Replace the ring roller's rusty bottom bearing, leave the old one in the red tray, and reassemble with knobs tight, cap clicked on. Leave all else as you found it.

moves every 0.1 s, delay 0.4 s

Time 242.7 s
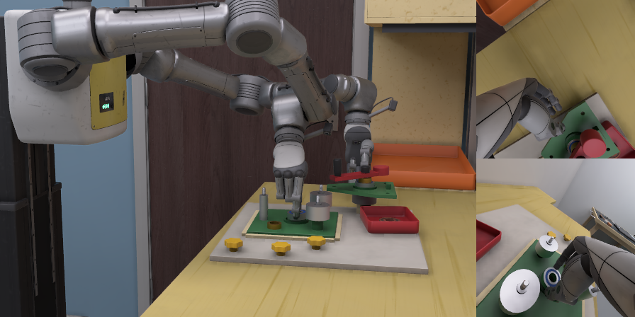C511 R530594594507600497484498401025t514520634i516574635m507548568r489547560e504495559 L574587645490553416494415447024t515470635i526430635m507429636r489456571e502542723

R496500500500500502500t501521496
R497501501500500502500t502521496
R498501501501500502500t502521496
R498501499501500503500t501521496
R498501496t501521495
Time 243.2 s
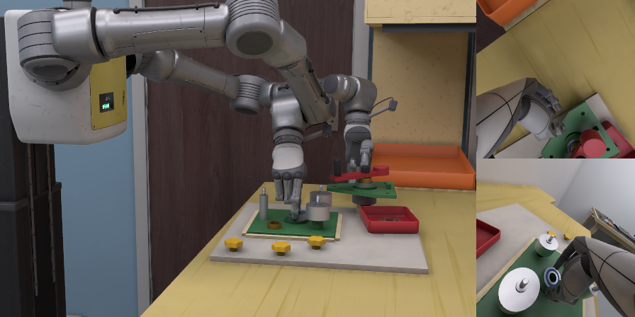C511 R529594594506600497484498401025t514520634i516574635m507548568r489547560e504495559 L574587645490553416494415447024t515470635i526430635m507429636r489456571e502542723

R498502497t501521496
R499502499500500501500t501521496
R499503500t502521496i503481495
R499504499t501521496
R500503499t502522496
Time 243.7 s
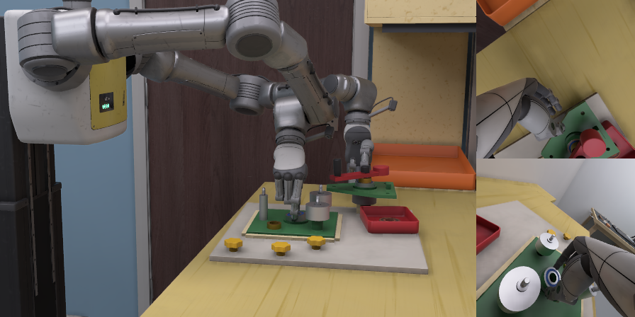C511 R529595594502600498484498401025t514520634i516573635m507548568r489547560e504496558 L574587645490553416494415447024t515470635i526430635m507429636r489456571e502542723

Rt502521496
R500502499t502521496
R500500499t502522496
Rt502522496
Rt502522496
Rt501521496
